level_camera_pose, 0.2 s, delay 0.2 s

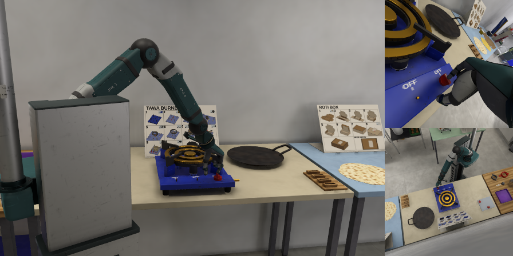R 101 545 1326, -8 100 -5, 83 9 55, 33, tips 15 13 124, 15 78 125, 6 44 74. Base. Camera 1464, 1 26 97, 100 -3 0
R525636581492600495583509555033t500500500i500500500m500500500 B500500500

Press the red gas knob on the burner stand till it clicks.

R525636582492600495583510555035t500499500i500503500
